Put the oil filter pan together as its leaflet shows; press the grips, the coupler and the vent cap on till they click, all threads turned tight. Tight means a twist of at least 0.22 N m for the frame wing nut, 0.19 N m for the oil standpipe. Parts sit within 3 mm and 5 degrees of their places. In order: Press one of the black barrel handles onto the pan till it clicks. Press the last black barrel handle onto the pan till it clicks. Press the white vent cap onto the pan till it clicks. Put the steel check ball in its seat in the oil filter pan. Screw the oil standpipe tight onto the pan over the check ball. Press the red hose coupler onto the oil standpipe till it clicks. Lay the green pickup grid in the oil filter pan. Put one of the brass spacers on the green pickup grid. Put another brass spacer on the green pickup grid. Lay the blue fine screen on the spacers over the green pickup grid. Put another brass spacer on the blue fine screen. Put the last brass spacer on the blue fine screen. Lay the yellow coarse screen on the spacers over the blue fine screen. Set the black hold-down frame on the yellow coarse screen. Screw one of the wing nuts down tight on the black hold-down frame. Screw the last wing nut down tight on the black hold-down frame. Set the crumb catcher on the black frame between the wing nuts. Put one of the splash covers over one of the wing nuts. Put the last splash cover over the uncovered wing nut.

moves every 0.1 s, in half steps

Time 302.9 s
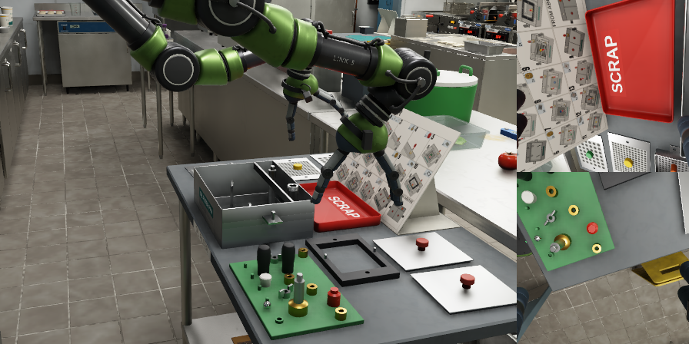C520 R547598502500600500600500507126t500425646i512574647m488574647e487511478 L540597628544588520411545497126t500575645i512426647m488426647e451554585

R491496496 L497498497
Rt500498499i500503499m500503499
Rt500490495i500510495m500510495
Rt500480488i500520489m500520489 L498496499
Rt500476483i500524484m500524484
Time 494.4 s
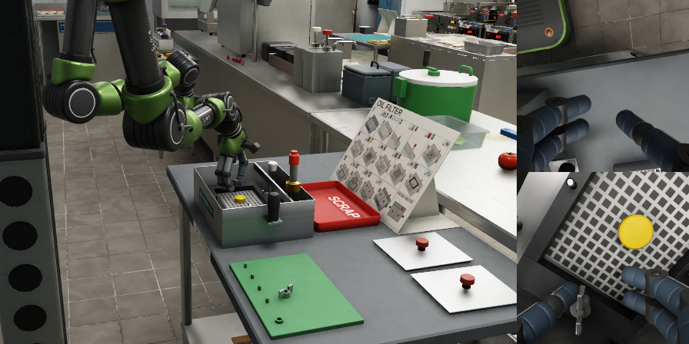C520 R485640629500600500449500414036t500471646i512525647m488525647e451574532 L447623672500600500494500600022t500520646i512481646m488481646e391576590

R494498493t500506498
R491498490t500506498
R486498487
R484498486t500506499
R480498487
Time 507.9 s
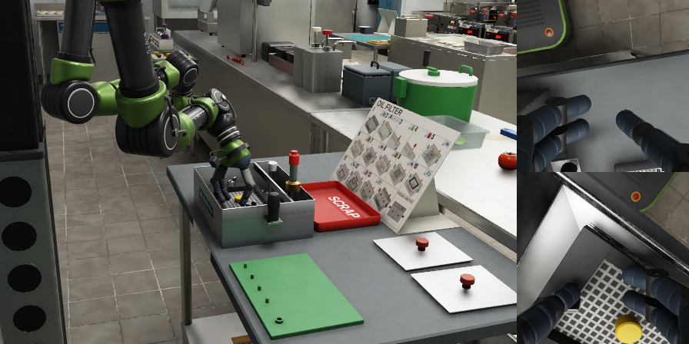C520 R487639601500600499415501552034t500474645i512525647m488525646e449575529 L446623671500600500494500600022t500520646i512481646m488481646e391576590

R555498519
R554500492
R538502463t500497501
R515500448t500496501
R488500445t500495501
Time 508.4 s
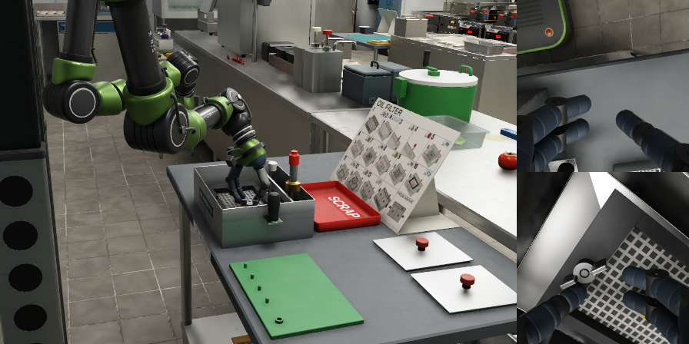C520 R496639602500600499414500551030t500477645i512525647m488525646e451575528 L447623672500600500493500600022t500520646i512481646m488481646e391576590

R466498457
R452500482t500497501
R448500507
R461500531
R479500545
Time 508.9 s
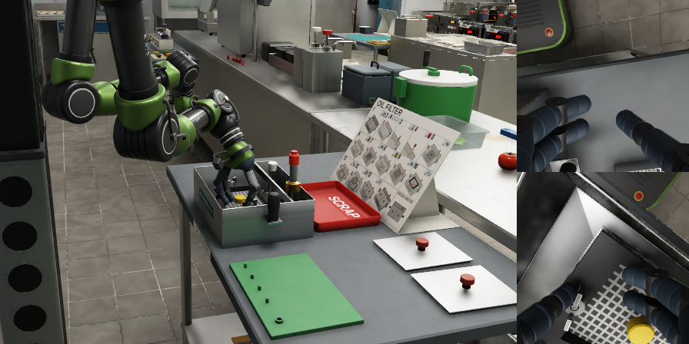C520 R489639596500600500414501551038t500470646i512525647m488525646e448577524 L447623672500600500494500600022t500520646i512481646m488481646e391576590

R505500550t500505499
R530498550t500505499
R550498534
R555500504
R545500474
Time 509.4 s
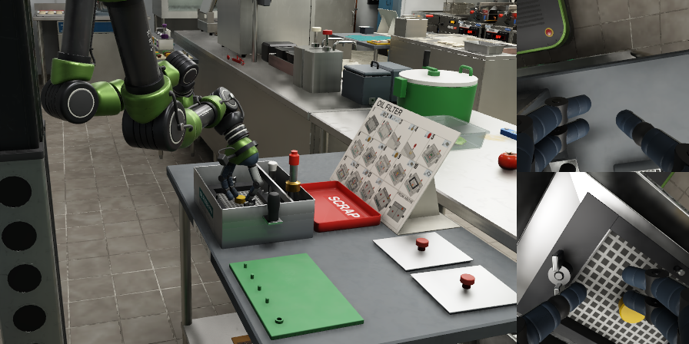C520 R491640604500600499414500552030t500477645i512525647m488525646e451574532 L446623672500600500493500600022t500520646i512481646m488481646e391576590

R527500454t500497501
R500500444t500496501
R475500451t500495501
R457500470
R449500493
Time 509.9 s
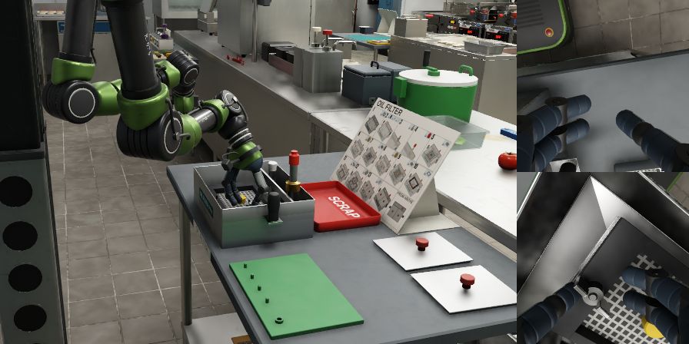C520 R493640595500600500414500551036t500472646i512525647m488525646e449577523 L447623672500600500494500600022t500520646i512481646m488481646e391576590

R454500522
R469500539t500502499
R494500549t500504499
R518498553t500506499
R542496543
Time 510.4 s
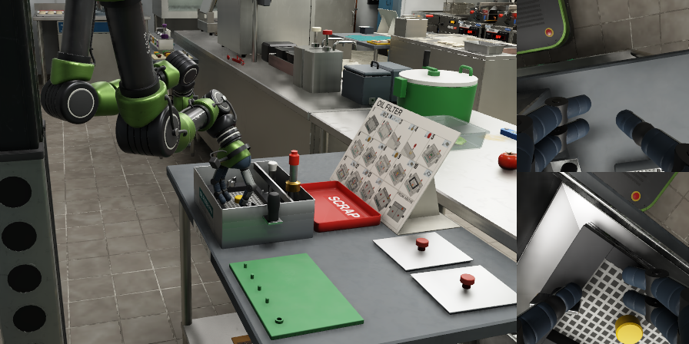C520 R487640601500600499415501552033t500475645i512525647m488525646e449575529 L446623671500600500494500600022t500520646i512481646m488481646e391576590

R554498517
R550500485
R537502461t500497501
R511500447t500496501
R486500446
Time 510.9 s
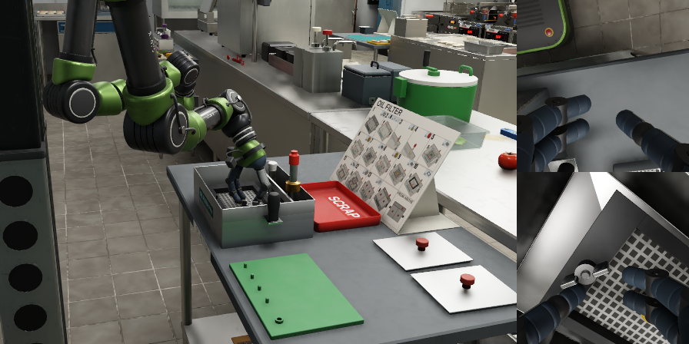C520 R496640600500600499414500551031t500476645i512525647m488525646e451575528 L447623672500600500493500600022t500520646i512481646m488481646e391576590

R463498462t500496501
R454500481
R462500496t500499500
R479500499500500500500
Rt500503499
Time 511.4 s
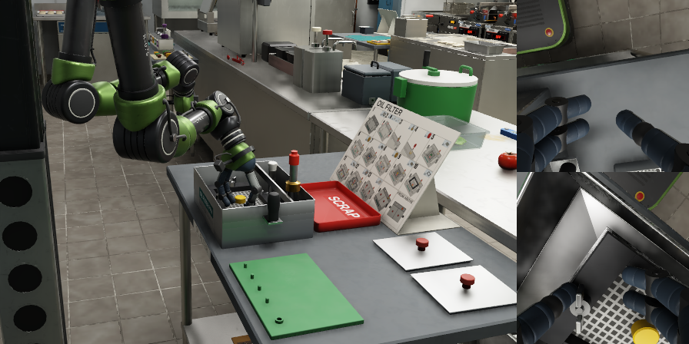C520 R490640595500600500414501551038t500470646i512525647m488525646e448577522 L447623672500600500494500600022t500520646i512481646m488481646e391576590

Rt500504499
Rt500505499
Rt500505499
R496498499t500506499
R493498504t500506499
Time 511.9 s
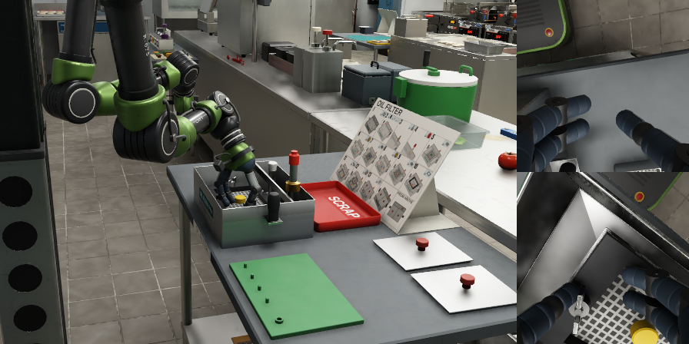C520 R489640595500600500414500551036t500471646i512525647m488525646e448577522 L447623672500600500494500600022t500520646i512481646m488481646e391576590

R490498509t500506499
R486498516t500506499
R486498524
R490498532
R495498536t500507499
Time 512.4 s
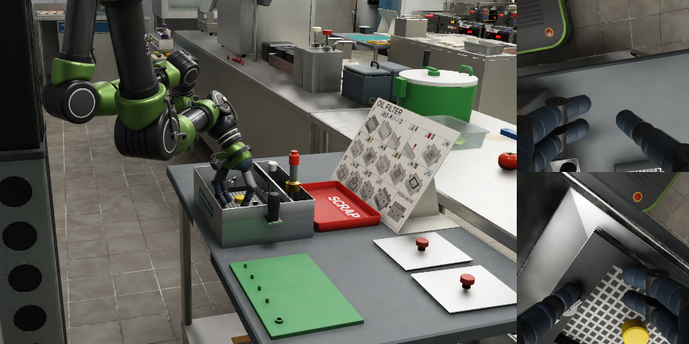C520 R487640597500600499414501552036t500472646i512525647m488525646e448576525 L447623672500600500494500600022t500520646i512481646m488481646e391576590

R498498533
Rt500508498
hold
Rt500511498
Rt500511498
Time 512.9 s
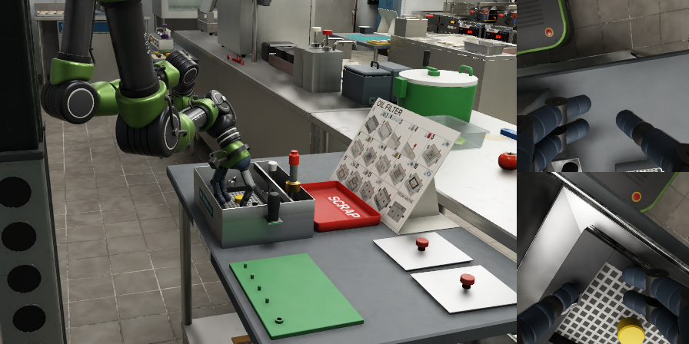C520 R486640599500600498415501553037t500470646i512525647m488525646e449576528 L447623671500600500494500600022t500520646i512481646m488481646e391576590

Rt500512497
Rt500513497
R504496524
R507496527t500513497
R508496531t500514497
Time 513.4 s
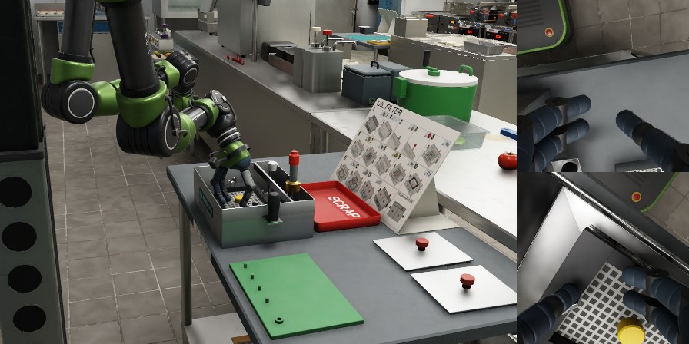C520 R487640599500600497416501554036t500471646i512525647m488525646e449576528 L447623671500600500494500600022t500520646i512481646m488481646e391576590

hold
R508496531t500514497
hold
hold
hold
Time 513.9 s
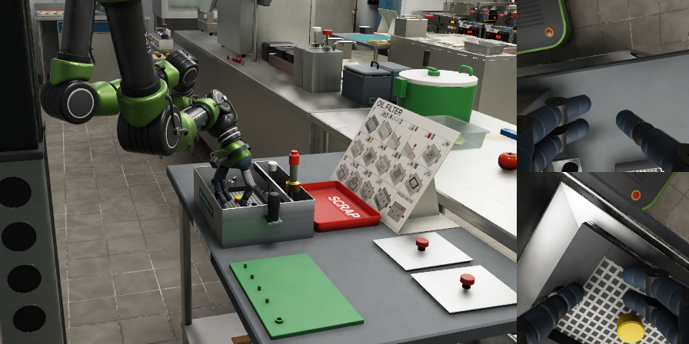C520 R487640600500600498416501554032t500475645i512525647m488525646e449575529 L447623671500600500494500600022t500520646i512481646m488481646e391576590

Rt500511497
Rt500510497
R504496524
R505496526t500509497
hold
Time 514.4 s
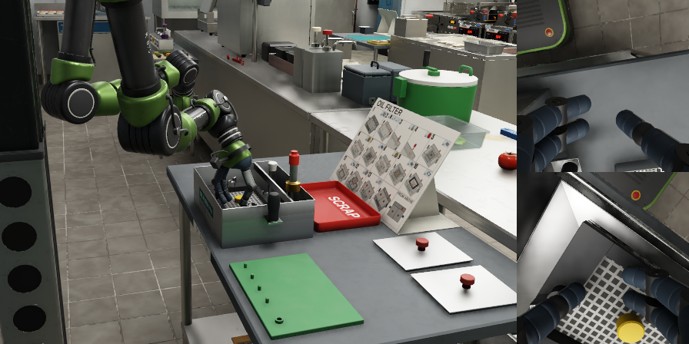C520 R487641600500600498415501553031t500476645i512525647m488525646e449575529 L447623671500600500494500600022t500520646i512481646m488481646e391576590

Rt500508498
hold
Rt500507498
hold
R503496518t500507498 L509506510500498500500
R495496505 L528512520500494500500
R493484498t500507499 L558522532500488500500
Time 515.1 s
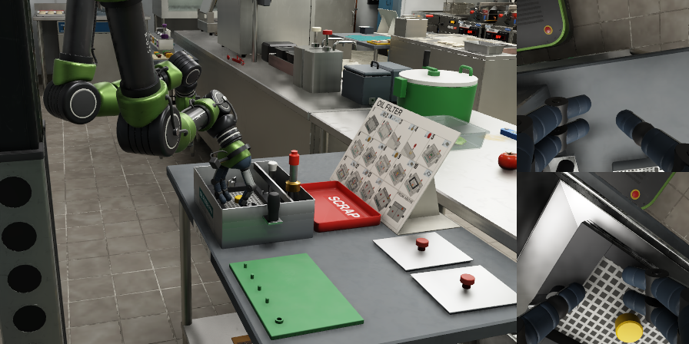C520 R487640600500600499415500553030t500478644i512525647m488525646e449576528 L449624673500600500491500600022t500520646i512481646m488481646e392577591

R493464498t500506499 L589534549500480500500
R502440491t500499500i500501500m500502500 L615542559500474500500
R510420477t500495501 L631546565500470500500
R525412452500498500500t500492501 L637546565500470500500
R543416419i500501500 L639544567500468500500
